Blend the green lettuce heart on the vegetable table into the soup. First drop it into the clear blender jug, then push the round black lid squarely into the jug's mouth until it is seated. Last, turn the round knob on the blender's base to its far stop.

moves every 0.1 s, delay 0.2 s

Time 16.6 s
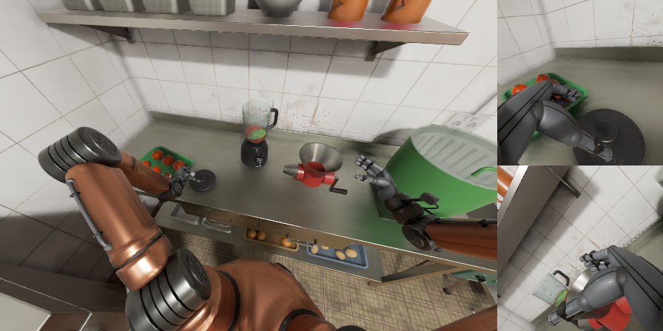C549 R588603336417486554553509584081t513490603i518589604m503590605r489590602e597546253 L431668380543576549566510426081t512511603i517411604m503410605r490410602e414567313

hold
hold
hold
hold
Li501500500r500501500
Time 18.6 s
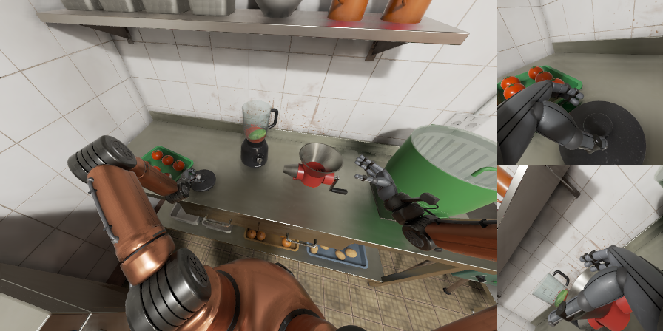C549 R588603336417486554553509584081t513490603i518589604m503590605r489590602e597546253 L433679384542576549567510427066t513500604i520420605m505423605r492466556e416578319

L502511503t500501500m500499500
L502510502
L502509501
L501506501
hold
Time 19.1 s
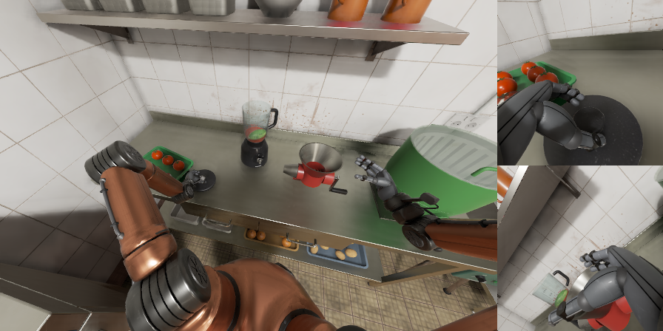C549 R588603336417486554553509584081t513490603i518589604m503590605r489590602e597546253 L435686387542576549567510427061t513497604i520423605m505424605r492467556e417584323

hold
L500501499t498500500
Lt498494500i500505500m500505500
hold
Li500505500m500505500
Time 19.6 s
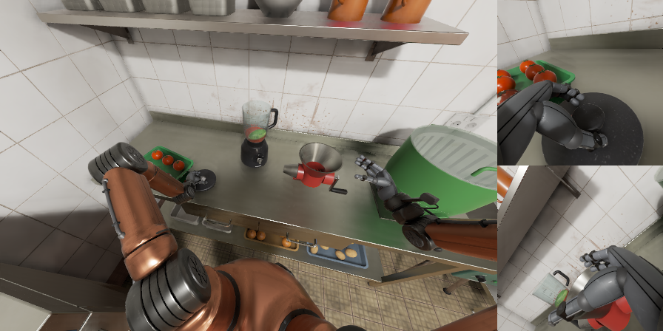C549 R588603336417486554553509584081t513490603i518589604m503590605r489590602e597546253 L436688388542576549567510427062t515498604i520423605m505423605r492467556e417586323

Lt498495500i500505500m500505500
Lt498495500i500505500m500500501
Lt498495500i500499500m500499500
Lt498495500i500498500
hold
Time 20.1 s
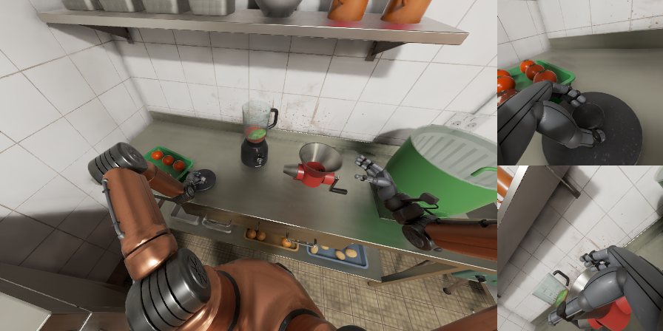C549 R588603336417486554553509584081t513490603i518589604m503590605r489590602e597546253 L436688388542576549567510427050t515492605i520430605m505429605r492467556e417586323

Lt498496500
Lt498496500
Lt498500500
Lt499491499i499506500m500505500r500499499
Lt500480496i499511499m500511498r500500498
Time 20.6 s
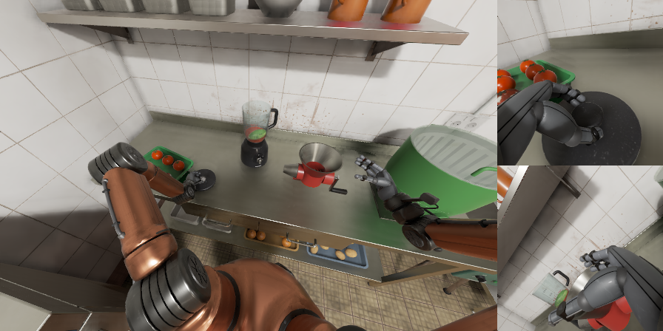C549 R588603336417486554553509584081t513490603i518589604m503590605r489590602e597546253 L436688388542576549567510427048t515488605i520428605m505427605r492467556e417586323

Lt501472492i499515498m500515497r500500497
hold
Lt501472492i499513499m500518497r500500498
Lm500518496r500500498
Lr500500498
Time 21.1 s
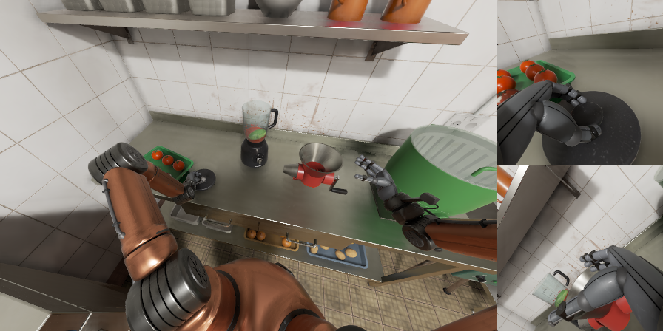C549 R588603336417486554553509584081t513490603i518589604m503590605r489590602e597546253 L436688388542576549567510427042t514484604i520432605m505428605r492466553e417586323

Lr500500498
L500498500
L500485500r500500498
L501469501t502476493i498511498m500516497r500500498
L503458502501501500500t501481496i498508499m500514498
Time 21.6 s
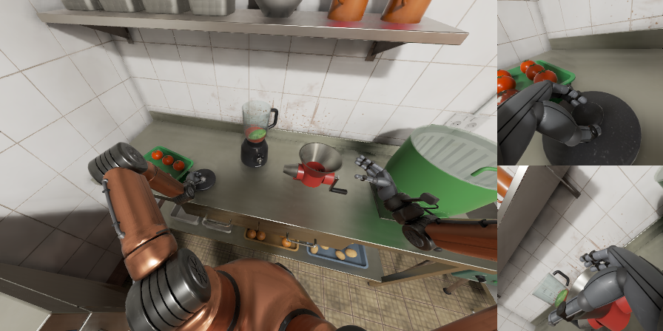C549 R588603336417486554553509584081t513490603i518589604m503590605r489590602e597546253 L436688387542576549567510427042t514485604i521433606m505428605r492466550e417586323

L506455503501502500500t502479495r499499499
L511452506500502500500t502476494i499510499m500516497
L514450508t502473492i499511498m500517496r500499499
L518449510500502500500t502472491i499512498r500499499
L521450511m500517496r500499499
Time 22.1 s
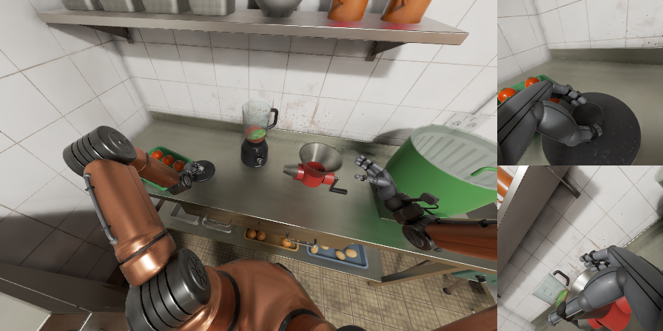C549 R588603336417486554553509584081t513490603i518589604m503590605r489590602e597546253 L437670389543576549566511426042t514485605i520433606m505428605r492466548e420567317

L521450511500502500500r500499499
L521450511500502500500
L521451512500502500500
L521451512
L521450512500502500500
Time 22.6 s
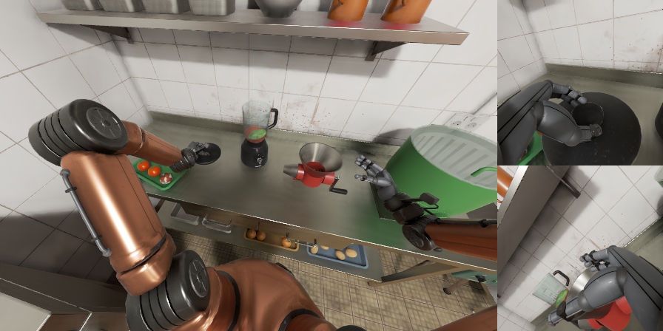C549 R588603336417486554553509584081t513490603i518589604m503590605r489590602e597546253 L449640395545576547563510423041t515484604i520433606m505428605r492464547e430548308

L522450512
L521451512
L522453512500501500500
L522460513500502500500
L523467513
